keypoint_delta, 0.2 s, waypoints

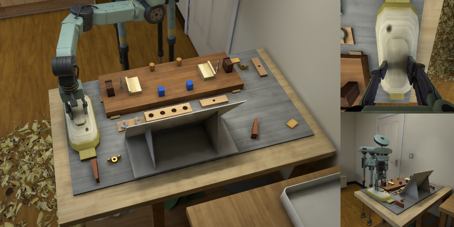R -364 1030 846, 0 100 -1, -95 0 -31, 45. Base. Camera 1120, 1 78 63, 100 -1 0

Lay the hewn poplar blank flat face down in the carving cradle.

R500487500488500496512500504 B500500500
